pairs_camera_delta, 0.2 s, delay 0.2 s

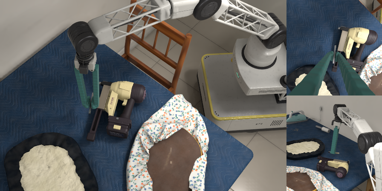R -237 30 1726, -4 58 81, 99 11 -3, 7. Camera 2419, 2 -51 -86

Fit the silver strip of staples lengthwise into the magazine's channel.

position x=+18 y=+59 z=+3 rotation rx=-1.5 ry=+3.3 rz=+5.0 grip=+1
